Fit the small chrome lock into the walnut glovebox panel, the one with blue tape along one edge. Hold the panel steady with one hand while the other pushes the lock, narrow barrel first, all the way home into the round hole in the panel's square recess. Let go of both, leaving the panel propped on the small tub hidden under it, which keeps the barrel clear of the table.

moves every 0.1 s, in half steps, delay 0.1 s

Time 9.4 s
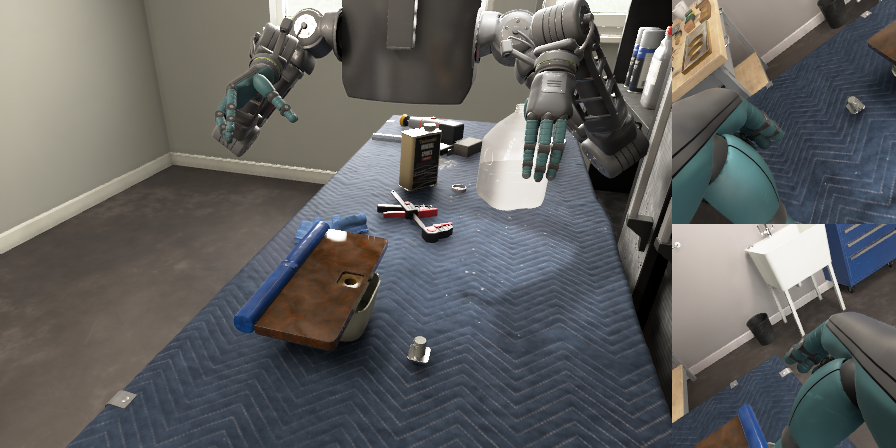C527 R469553457541557429412505454096t515488623i521606624m504606625r487607622e434587559 L580563434499600500533500594096t515512623i521394624m504394625r487393622e648576489

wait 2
Li501500500r500511501
Li502500500m501500500r500542494
Lm502500500r502564467
Lr503553448
Li501500500r503526454
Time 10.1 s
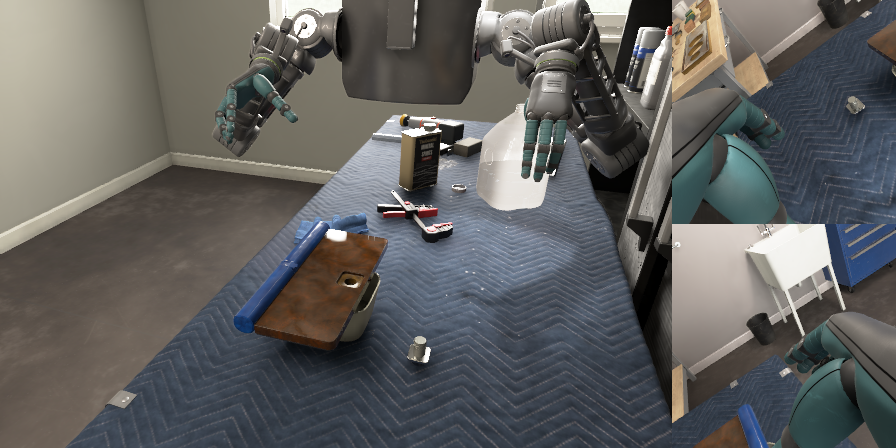C527 R469553457541557429412505454096t515488623i521606624m504606625r487607622e434587559 L580563434499600500533500594096t515512623i523395624m505394625r488434615e648576489

Lr501504475
Lr500500492
Lr500500496
hold
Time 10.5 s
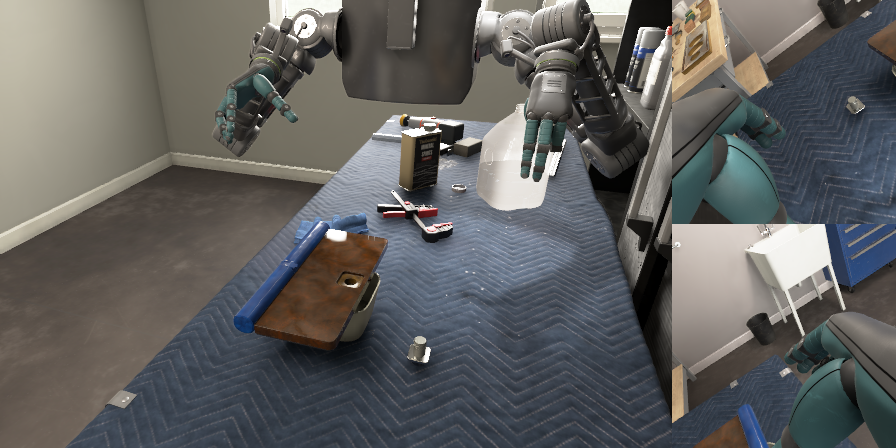C527 R469553457541557429412505454096t515488623i521606624m504606625r487607622e434587559 L580563434499600500533500594096t515512623i524395624m506394625r490460569e648576489

Ri501500500r500489501
Ri502500500m501500500r500458494
Rm502500500r502436467
Rm502500500r503447447
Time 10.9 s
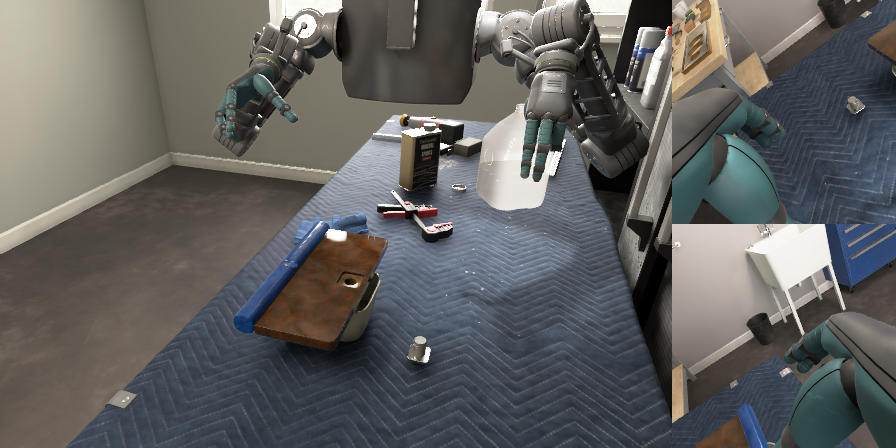C527 R469553457541557429412505454096t515488623i522605624m504606625r487580621e434587559 L580563434499600500533500594096t515512623i524395624m506394625r490460566e648576489

Ri501500500r502475456
Rr501495477
Rr500499493
Rt500501500i500499500m500499500r500500494 Lt500499500i500501500m500501500
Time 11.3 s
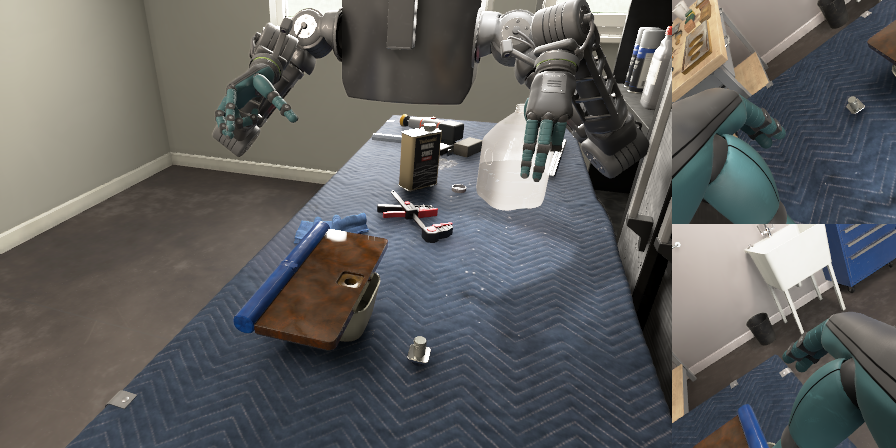C527 R469553457541557429412505454096t515488623i524605624m506606625r490540571e434587559 L580563434499600500533500594096t515512623i524395624m506394625r490460566e648576489

R508500496496498502500t500512501i500485501m500488500r500501496 L496510492502500504500t500488501i500515501m500512500e506500504
R520498489488496504500 L487524478502498512500e514498511
R535498483480492509500t500514501i500487500m500488500 L478540461505496522500t500485501i500513500m500512500e507510518
R549498478474488513500t500512500i500489500m500488500 L472554447507494532500t500488500i500511500m500512500e489530524
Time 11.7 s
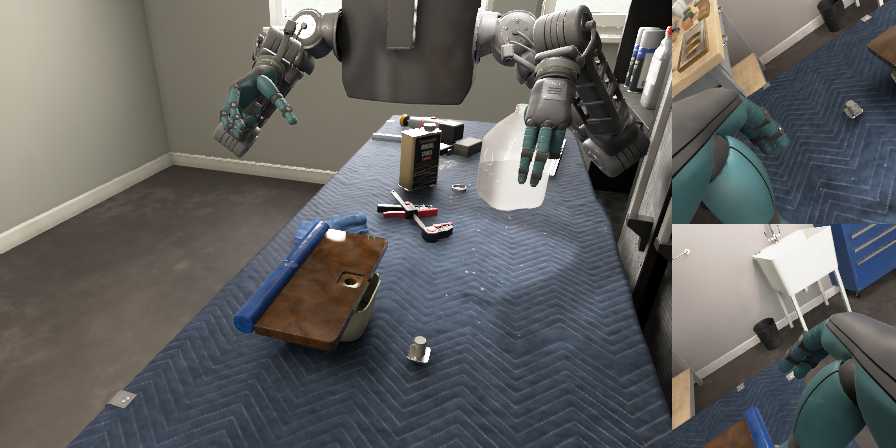C527 R471553456541554426412501452080t515499624i524592625m506596625r490540566e435587559 L579566431494600501533501595080t515502624i524408625m506404625r490460566e650576489

R555498474469486515500t500513500i500489500m500488500 L464564437509494536500t500487500i500511500m500512500
R555498472467486515500t500506500i500495500m500488500 L464568435509492538500t500494500i500505500m500512500
R557498470466486513500t500505500i500496500m500495500 L464568435507492536500t500495500i500504500m500505500
R557498470468486513500t500501500i500499500m501500500 L466570437507492536500t500499500i500501500m501500500
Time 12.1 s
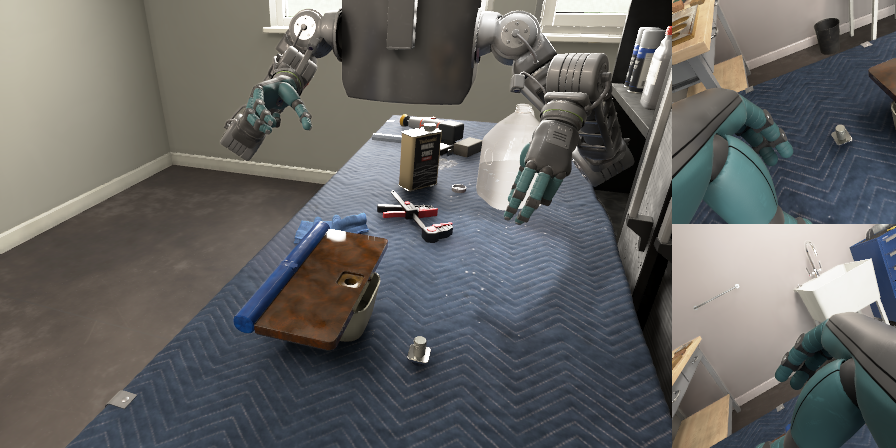C527 R483552450544542420418481445057t515510624i524582625m506582625r490540566e438591561 L570579419470595508528501596056t515489624i524418625m506418625r490460566e645583494

R557496470469488515500t501512499i500493500m500496499r500500498e524516499 L466570437507494536500t501488499i500507500m500503499r500499498
R555496470469488515500t500502500i500499500m500498500r501500500e526516497 L464570435507494538500t500499500i500501500m500501500r500499500
R557498470468486513500t500511499i500494499m500493499r500500499e530518495 L464568435507492538500t500488499i500506499m500508499r500500499
R557498470468486513500t499497500i500502500m500501500r500500501e536520493 L464570435507492538500t499504500i500498500m500500501r500500501
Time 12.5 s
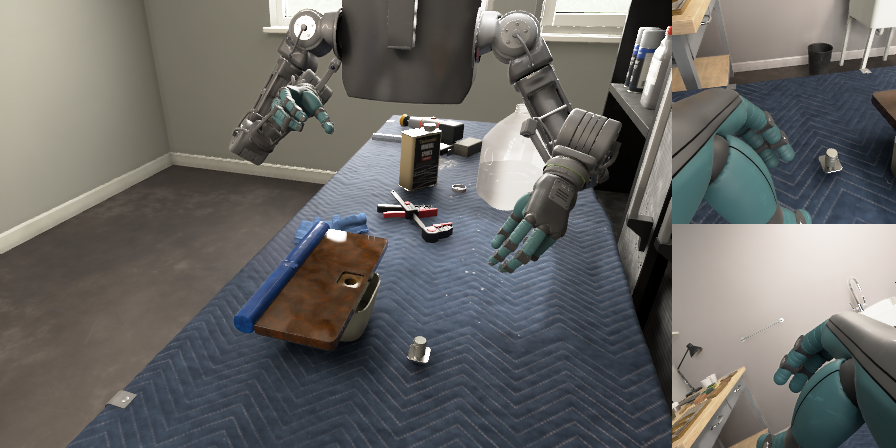C527 R494550444547528417426461445047t516517624i524578625m506579625r490540565e444594560 L562593406446584512524502597047t515483624i524422625m506420625r490459565e636591497

R557496472466486513500i500502500m500501500e540520490 L464570435507492536500i500498500m500499500
R555496470467486515500e546522488 L464570435509492536500
R547498474472488513500 L468560445507494532500
R537498481480490509500 L476546459505494524500
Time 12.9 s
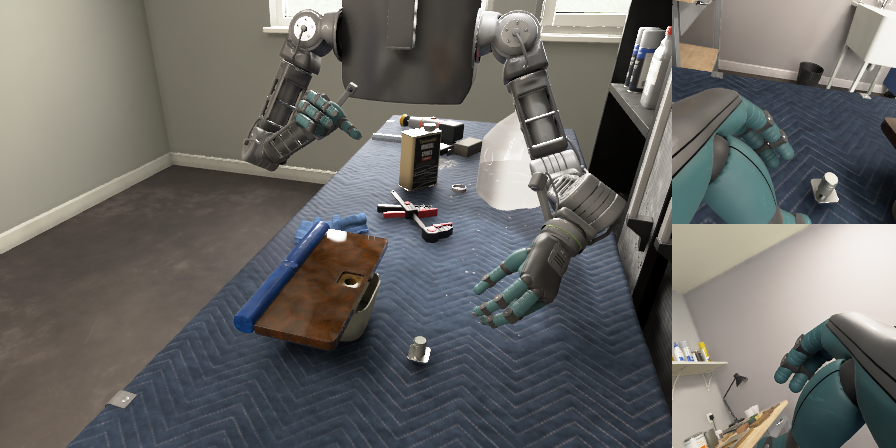C527 R506549438553514417437441449050t515515624i524579625m506579625r490540566e452598558 L554607394427567514519500598051t514486624i524421625m506420625r490460566e624595495

R524500489488494504500 L485526477503496514500
L494512490
hold
L500500500
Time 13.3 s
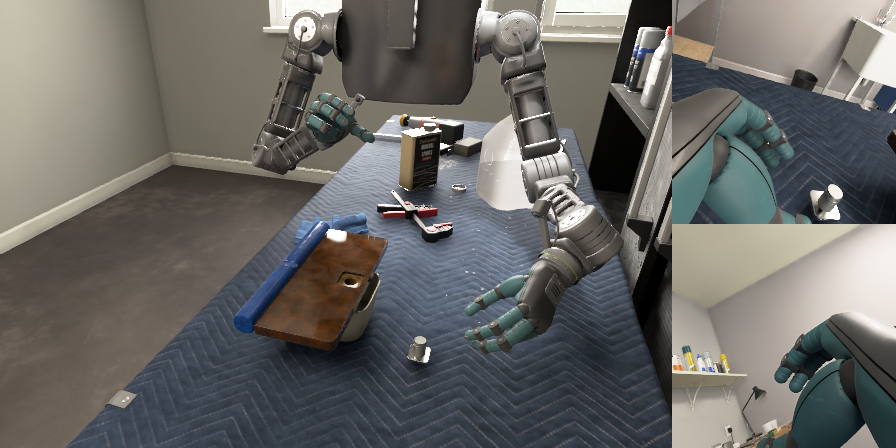C527 R510549436556510418440436452050t515515624i524579625m506580625r490540566e458601557 L551611389421560514517500599051t514486624i524421625m506420625r490460566e618595493

Lt501498500i500501500m500501500
L492504500t501495500i500505500m500505500
L478510499
L458516500t500495500i500505500m500505500
L444524500t500496500i500504500m500505500
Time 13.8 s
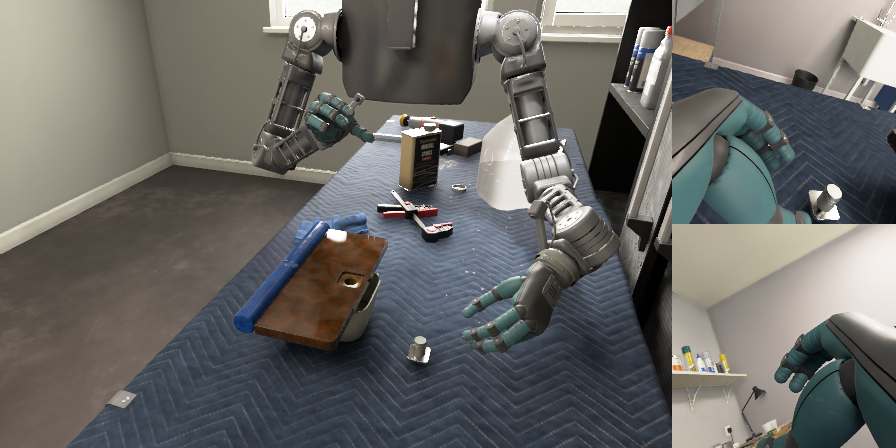C527 R510549436556510418440436452050t515515624i524579625m506580625r490540566e458601557 L549612389421560514517500599044t515483624i524424625m506424625r490460566e617595493

L442526500
L450526502t500496500i500503500
L460522504t501483497i499509499m500507498r500500497
L470522503t500495499i500503499m500503499r500500499
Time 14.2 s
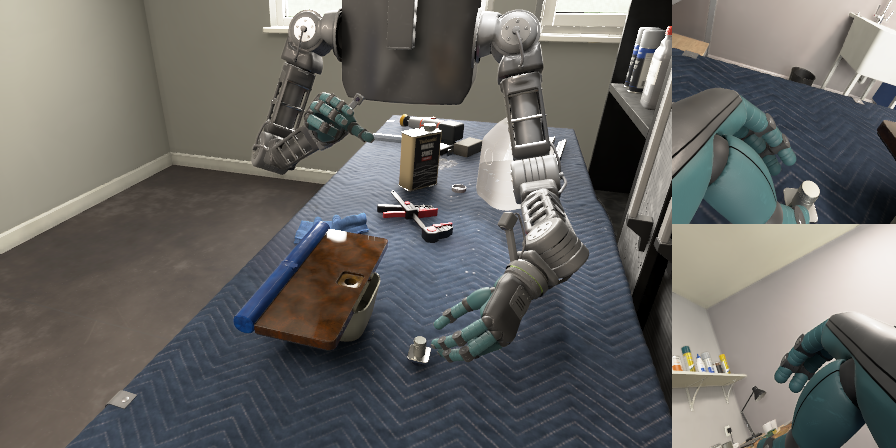C527 R510549436556510418440436452050t515515624i524579625m506580625r490540566e458601557 L538617390421560514517500599036t515479624i524428625m506428625r490459566e611596492

L478518503t500503500i500498500m500499500r500500501
L484512503t499509502r500500502
L490506502m500497501
L496502500
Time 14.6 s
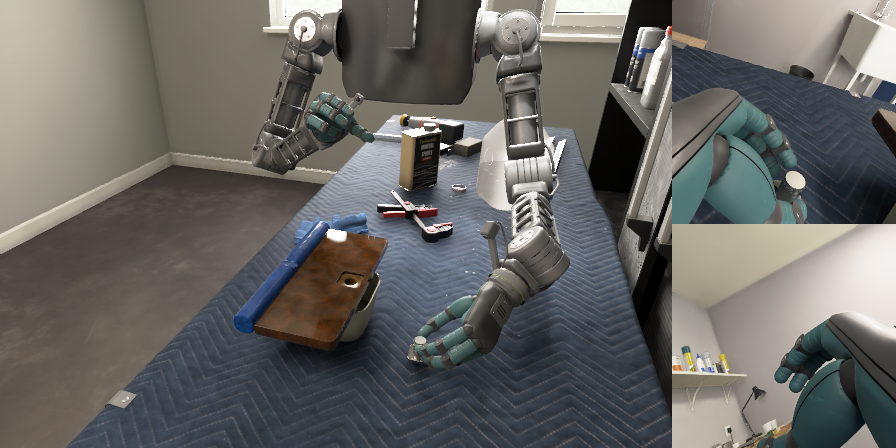C527 R510549436556510418440436452050t515515624i524579625m506580625r490540566e458601557 L533620390421560514517500599032t515476624i523429625m506430625r490460566e608596492

hold
hold
Lt500493500i500504500m500504500
hold
Li500504500m500504500
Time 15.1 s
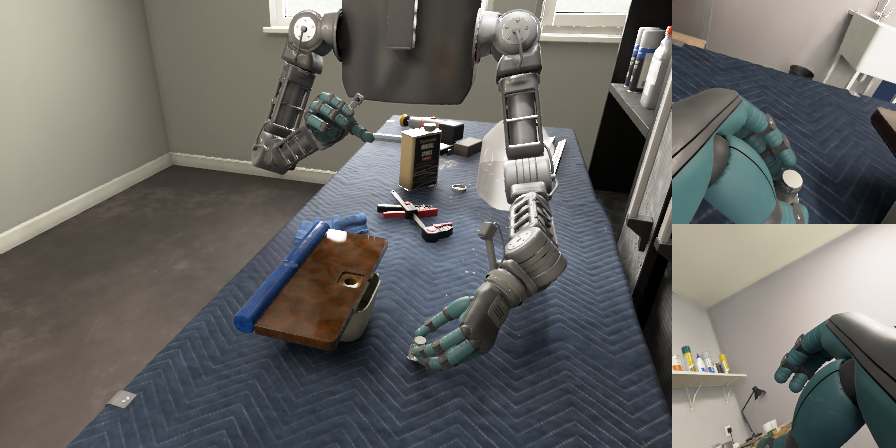C527 R510549436556510418440436452050t515515624i524579625m506580625r490540566e458601557 L532621390421560514517500599030t515475625i523430625m506430625r490459566e607596492

Lt500495500i500504500m500504500
Lt500495500i500504500m500504500
Li500504500m500504500
Lt500495500i500504500m500504500
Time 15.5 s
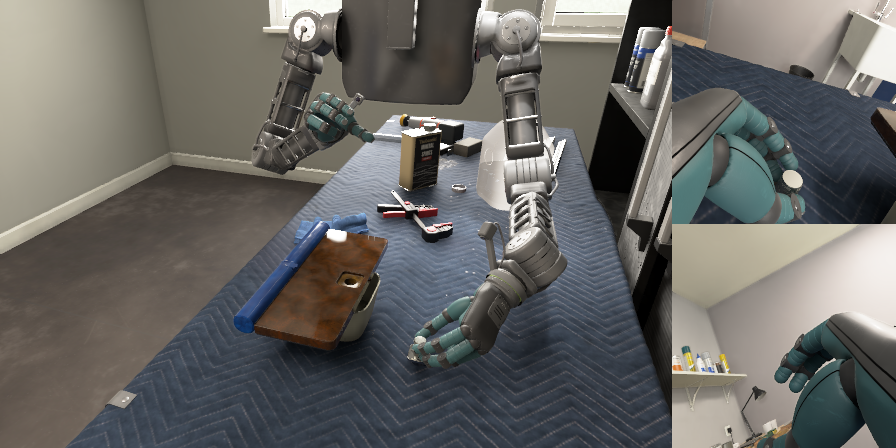C527 R510549436556510418440436452050t515515624i524579625m506580625r490540566e458601557 L532620390421560514517500599019t515469625i523435625m506435625r490459566e607596492

Lt500495500i500504500m500504500
Lt500500499i500505500m501500500
Lt500493498i500503499m500502499r500500499
Lt501483494i499506498m500507497r500500497
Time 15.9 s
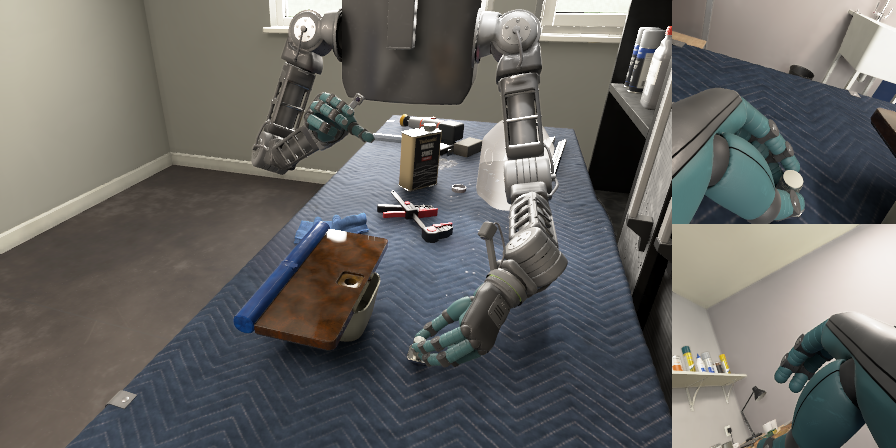C527 R510549436556510418440436452050t515515624i524579625m506580625r490540566e458601557 L532620390421560513517500599016t515468625i524438626m506437625r490459566e607596492

Lt503473490i498510496m499511495
Lt503475490i498511496m499512495r500500497
Lt503475490i498513496m499513495r500500497
Lt503476490i498513495
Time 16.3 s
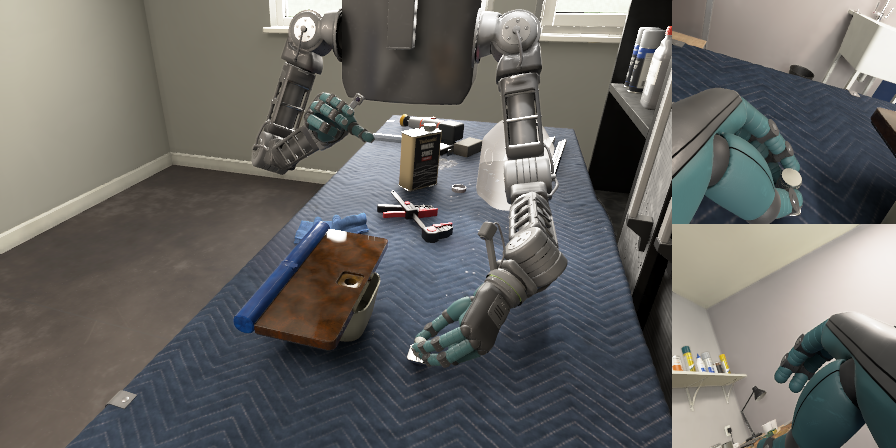C527 R510549436556510418440436452050t515515624i524579625m506580625r490540566e458601557 L532620390421560514517500599012t515465624i524438625m506438625r490459563e607596492

Lr500500497
Lr500500497
hold
Lm500512495r500499497
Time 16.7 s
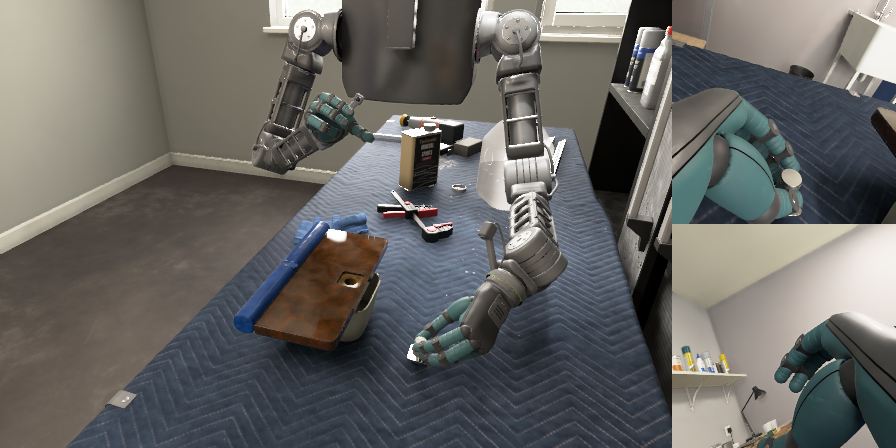C527 R510549436556510418440436452050t515515624i524579625m506580625r490540566e458601557 L532620390421560513517500599012t515465624i524438625m506438625r490459559e607596492

hold
L500496500
L500482500r500499499
L500462500
L498442502504498502500
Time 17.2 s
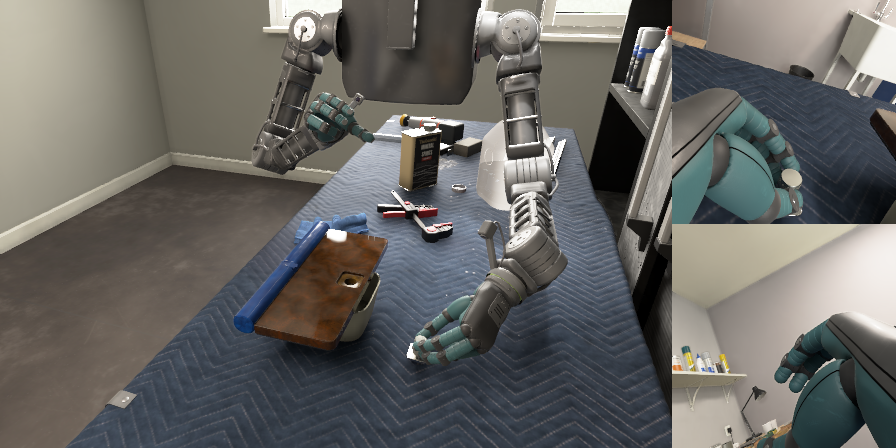C527 R510549436556510418440436452050t515515624i524579625m506580625r490540566e458601557 L532619390421560514517500599012t515465624i524438625m507438625r490458557e607596492

L498428504510498506500
L496420512525498513500
L495420520537496521500
L493428526547494524500
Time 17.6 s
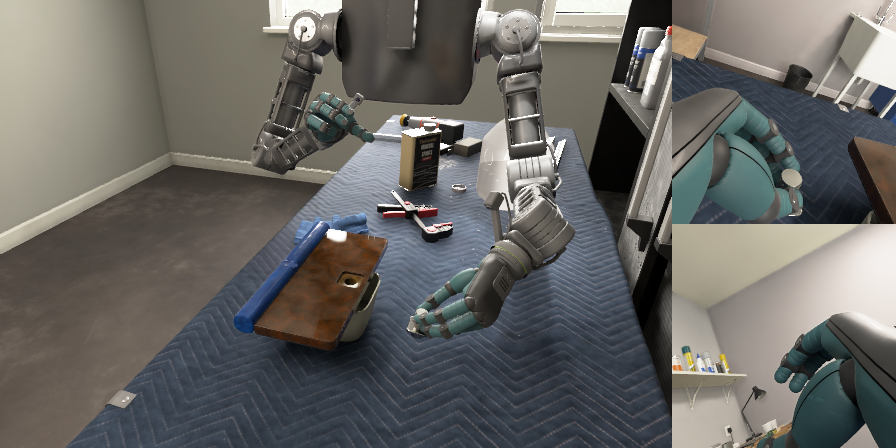C527 R510549436556510418440436452050t515515624i524579625m506580625r490540566e458601557 L532606392419555517516493599012t515465624i524438625m507438625r490458556e608595491

L493438528549494524500
L493440528549494524500
L493438528549494524500
L493440528549494524500e502496494
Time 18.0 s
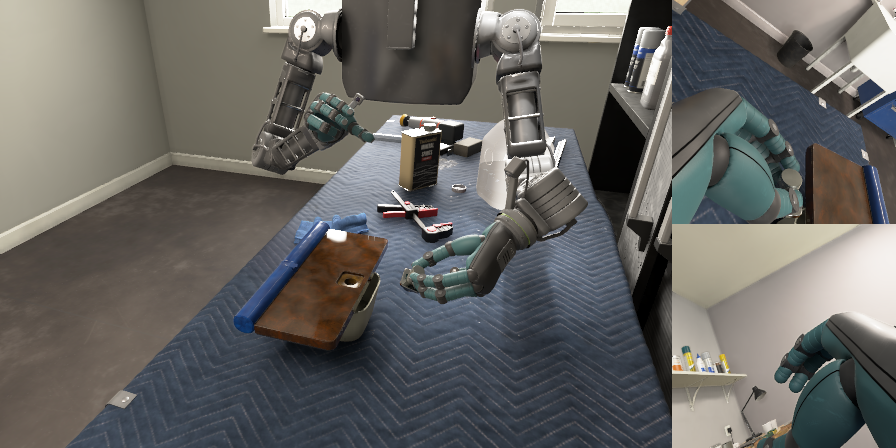C527 R510549436556510418440436452050t515515624i524579625m506580625r490540566e458601557 L530591398410533528515463592012t515465624i524438625m507438625r490458556e606594489

L491440528549494524500e508496496
L493442530549492524500
L493440530549492524500
L491442532549494526500e502502502
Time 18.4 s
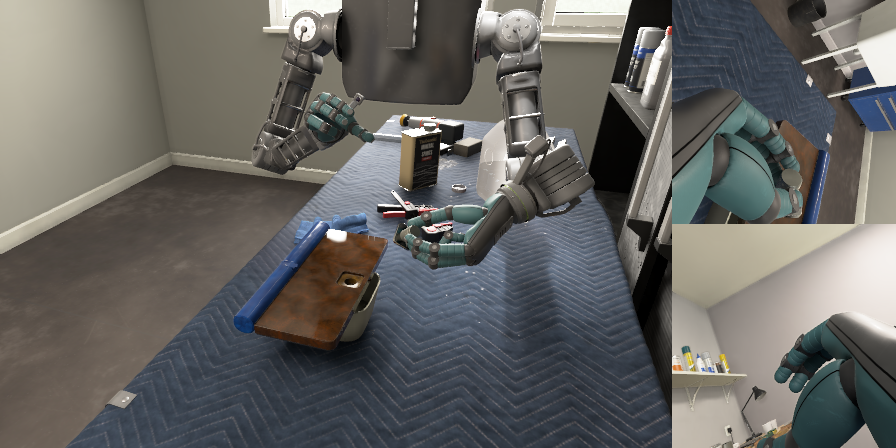C527 R510549436556510418440436452050t515515624i524579625m506580625r490540566e458601557 L529578404405507530519436575012t515465624i524438625m507438625r490458556e606594489

R500498502 L489440532549494526500e508500502
R500490504498500502500 L493442530551494524500e508502504
R498486508496498504500 L491440532551494524500e508502506
R496490506 L489440532549494524500e502506510
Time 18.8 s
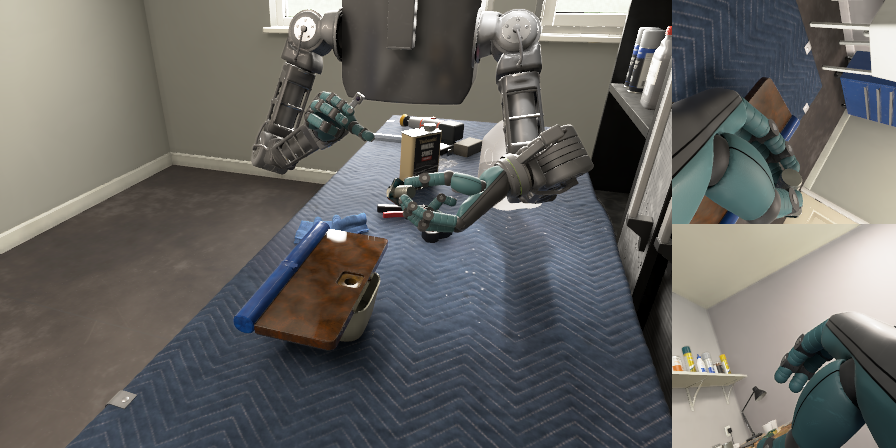C527 R510548436556510418440436452050t515515624i524579625m506580625r490540566e458600557 L527564410405481523528418550012t515465624i524438625m507438625r490458556e607594490

L489442532545494524500e504506510
L493454524537494519500e512504506
L497470518527496513500e510502504
L498484508514498507500
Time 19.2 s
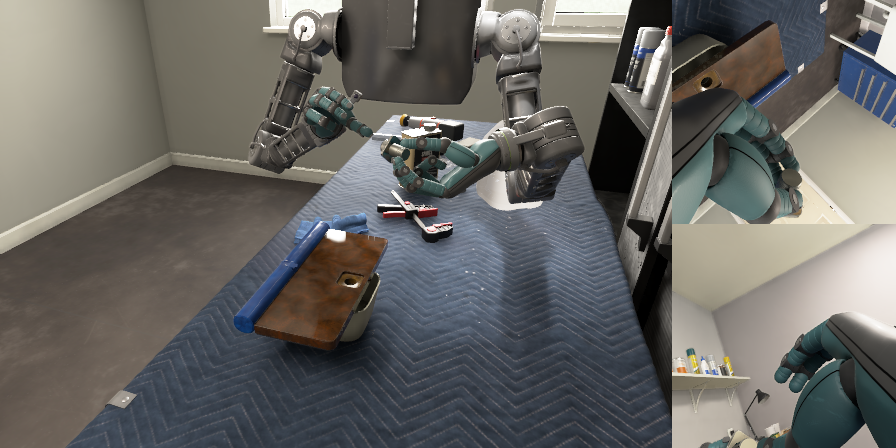C527 R510547437557509418442434452050t515515624i524579625m506580625r490540566e456600557 L525552416408461509540412524012t515465624i524438625m507438625r490458556e608595491

L498494502
hold
hold
R508500490502500500500t500505500i500495500m500495500
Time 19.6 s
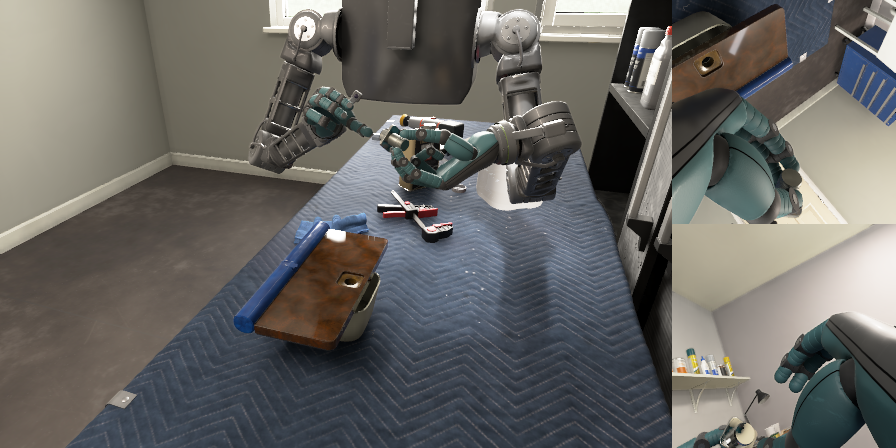C527 R510547437556509418442434452050t515515624i524579625m506580625r490540566e456600557 L525550417410458506543412519012t515465624i524438625m507438625r490458556e608596492

R517502481 L500500500
R527504469502498502500t500505500i500495500
R533506463502496502500t501500500i500499500m500500501
R531504465502496502500t501507499i500497499m500497499r500500499
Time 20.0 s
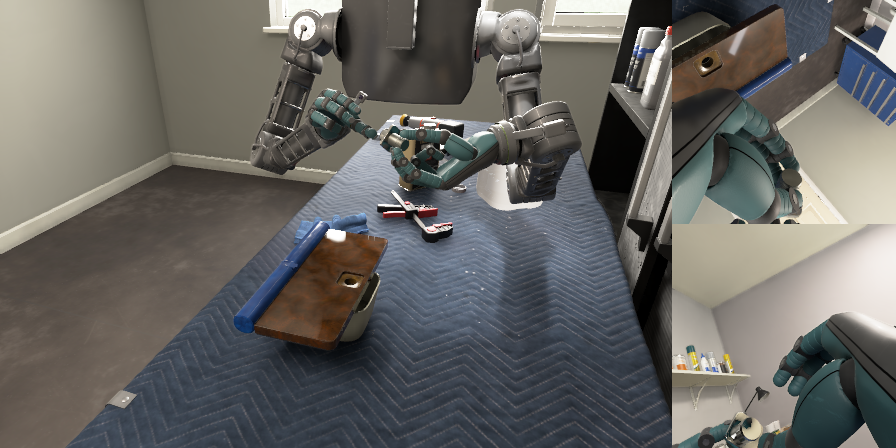C527 R513548434557511418442435451041t515519624i524575625m506575625r490540566e459600553 L525550417410458506543412519012t515465624i524438625m507438625r490458556e608596492

R525504471t500502500i500498500m500498500r500501500e511492470
R519504477t500508499i500496500m500495499r500500499e511494476
R515504479t500498501i500501501m500501501r500500501e513496481
R511504484t500507499i500497499m500496499r500500499e514500487
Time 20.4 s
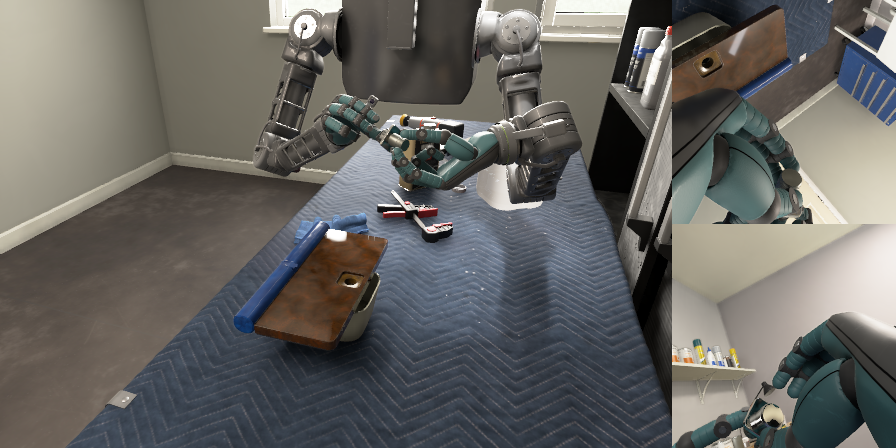C527 R518549427558512419444435450035t515523624i524572625m506573625r490541566e462598547 L525550417410458506543412519012t515465624i524438625m507438625r490458556e608596492

R508502490t500496501i500501500m500501500r500500501e510500492
R504500496e504500496
Rt500495501m500502501e502498498
R500500500
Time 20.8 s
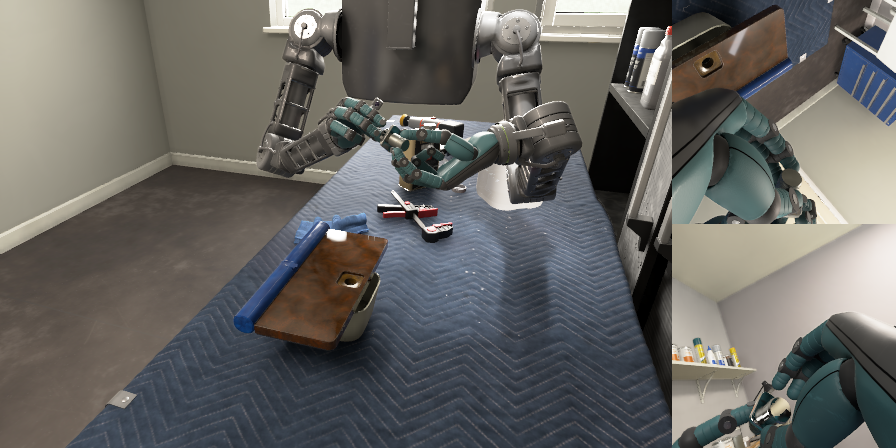C527 R520549425558512419443435450034t515523624i524572625m506572625r490540566e464598545 L525550417410458506543412519012t515465624i524438625m507438625r490458556e608596492

hold
Rt500506500i500496500m500495500
R498500498
Rt500506500i500495500m500495500
R498500498t500505500i500495500m500495500
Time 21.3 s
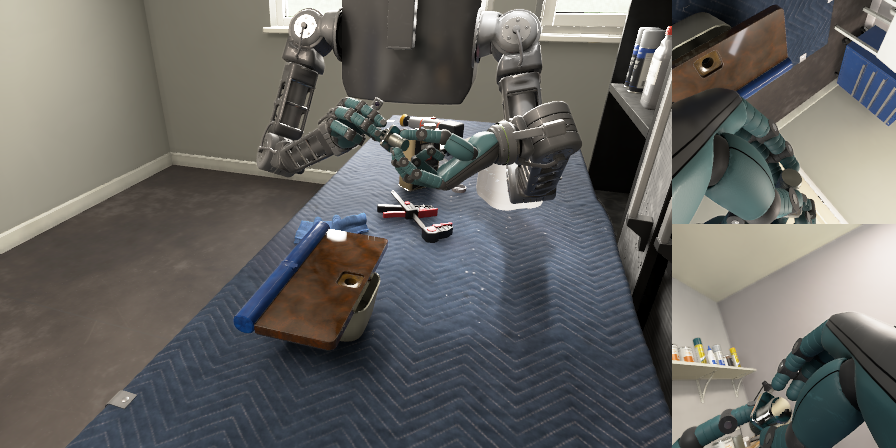C527 R520549425558512419443435450030t515525625i524570625m506569625r490540566e464598545 L525550417410458506543412519012t515465624i524438625m507438625r490458556e608595492

Rt500505500i500495500m500495500
Rt500505500i500495500m500495500
Rt500502500i500495500m500495500
Rt500499500i500495500m500495500 Lt504476491m499513494r500499499
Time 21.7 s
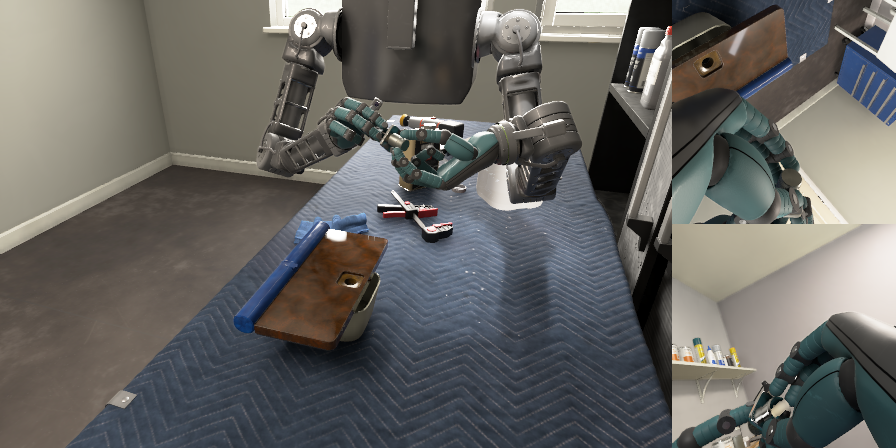C527 R519549425558512419444435450019t515530625i524564625m506564626r490540566e464598545 L525550417410458506543412519012t515465624i524438625m507438625r490458556e608595492

Rt500505499i500499500m500498499
Rt501515496i499496499m500496498r500500498
Rt502523492i499493497m500493496r500500497
Rt502523491i498490496m500491495 Lt502482493i499509497m499509496
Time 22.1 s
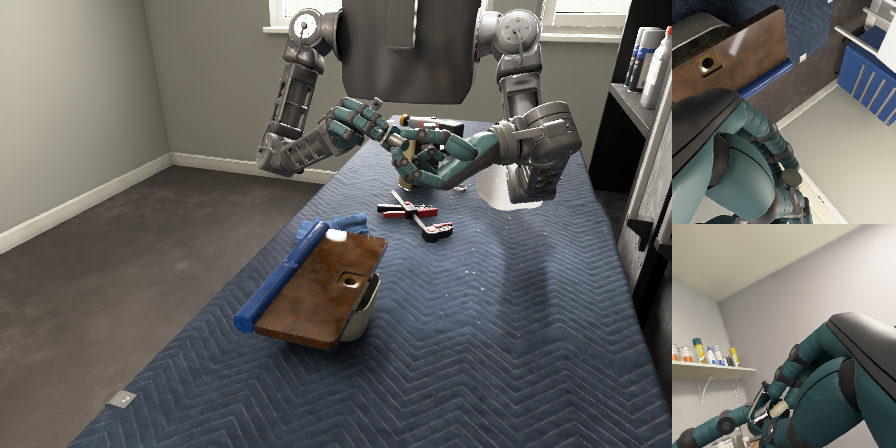C527 R519549425558512419443435450017t516530625i524562626m506562626r490540566e464598545 L525550417410458506543412519012t516465624i524438625m507438625r490457555e608596492

Rt501522492i498489496m499489495r500500497 Lt500494498i500503499m500503499
Rt501521493i498488496r500500497 Lt500501500i500499500m500499500
Lt500503500i500497500m500496500
Rr500500497 Lt500505500i500495500m500495500
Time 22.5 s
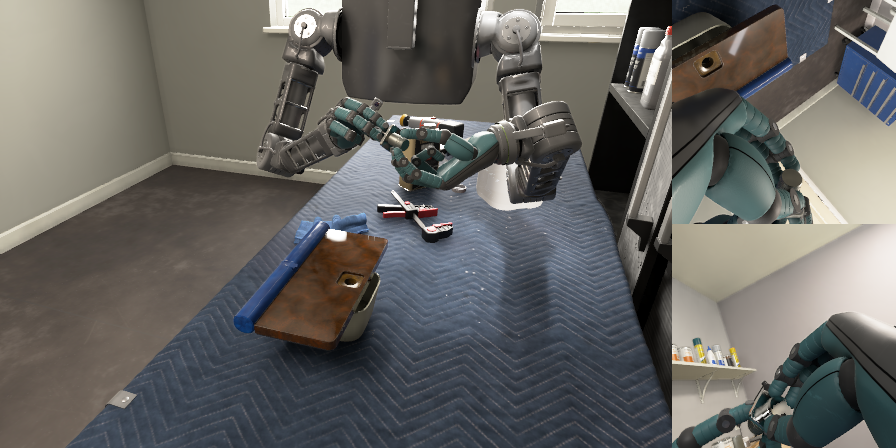C527 R519549425558512419443435450015t515533624i524562625m506562625r490540562e464598545 L525550417410458506543412519014t516467625i524437625m507438625r490457555e608596492

Lt499519500i500483500m500483500r500502504
Lt499525500i500476500m500477500r500503506
Rr500501497 Lt500520500i500482500m500482500r500502508
Li500492500m500492500
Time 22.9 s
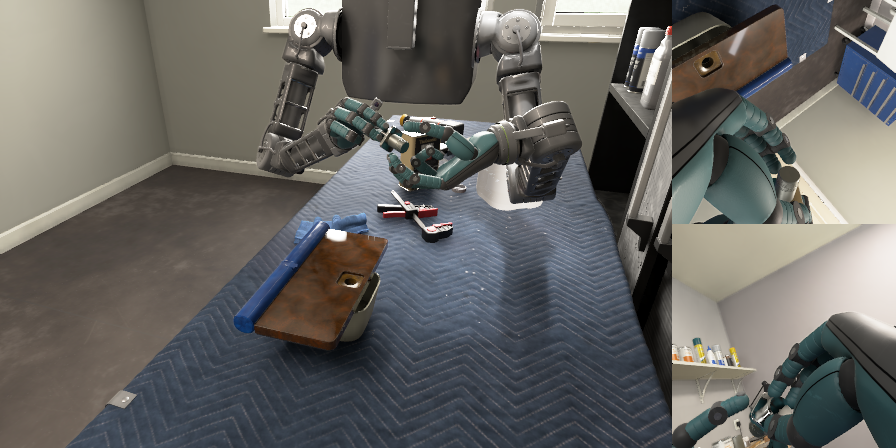C527 R519549425558512419443435450014t515533624i524562625m505562625r490540559e464598545 L525550417410458506543412519045t515482625i524422626m507422626r490459559e608595492

Lr500500505
Rr500501499 Lt500501500
hold
hold
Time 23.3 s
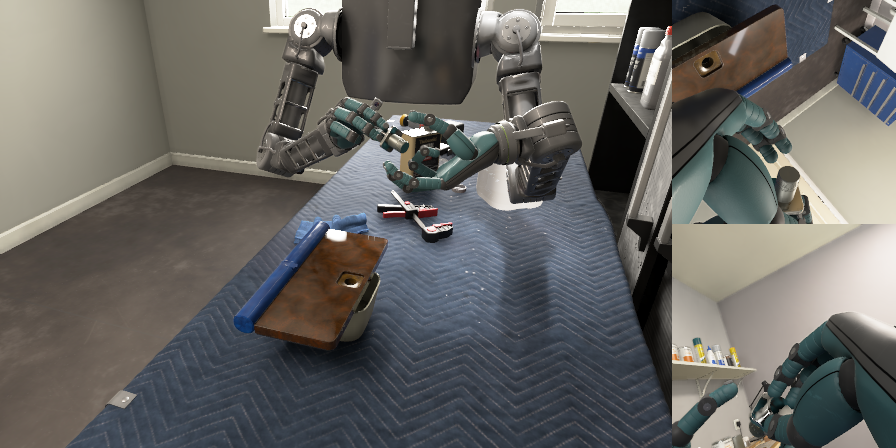C527 R519549425558512419444435450014t515533624i524562625m505562625r490542557e464598545 L525550417410458506543412519064t515493625i524414625m507414625r490459565e608595492

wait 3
L502500500
R496498504 L510504498
R490498510502498500500 L518508495
R481502517502494508500 L526514493500500498500
R477508519503488516500 L532518493500502498500
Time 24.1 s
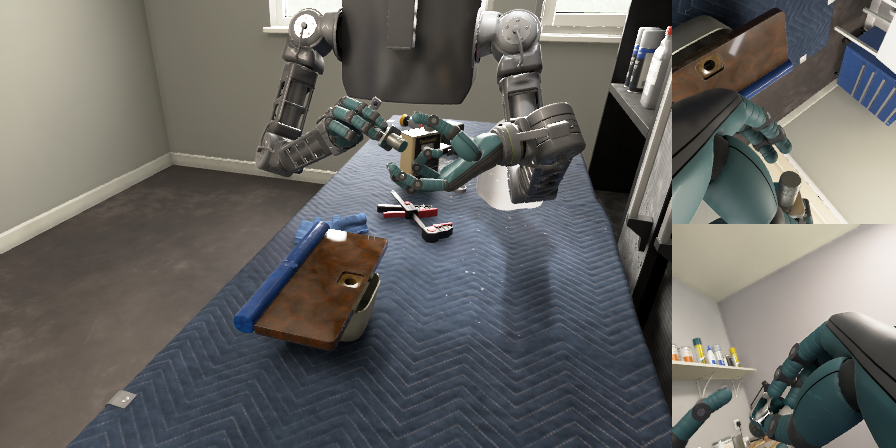C527 R519549426558512420444435449014t515533624i524562625m505562625r490542556e462598545 L527551416410458506543412519064t515493625i524414625m507414625r490459566e609596492

R478518507505478528500 L534522495500502496500
R486524493507470538500 L536526497500504492500
R487528482508468544500 L526536507499508484500
R487528482508466544500 L515544517501514476500
